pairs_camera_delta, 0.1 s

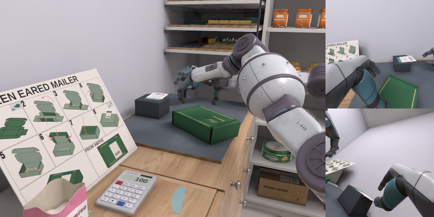R 77 -109 1282, -84 53 -13, -43 -79 -43, 12, tips 22 35 154, 23 81 155, 9 54 93. L 131 -36 981, -10 74 67, 99 14 -1, 88, tips 21 -4 154, 30 -113 155, 6 -112 155. Base. Camera 422, 1 -95 -31

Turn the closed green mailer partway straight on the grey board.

R: position x=+10 y=-5 z=-5 rotation rx=-0.1 ry=-0.1 rz=+0.1 thumb thumb_x=+0 thumb_y=+0 thumb_z=+0 index index_x=+0 index_y=+0 index_z=+0 middle middle_x=+0 middle_y=+0 middle_z=-1 | L: position x=+7 y=+4 z=+11 rotation rx=+0.1 ry=-7.3 rz=-5.0 grip=+19 thumb thumb_x=+0 thumb_y=+11 thumb_z=+0 index index_x=+0 index_y=-11 index_z=+0 middle middle_x=+0 middle_y=-11 middle_z=+0
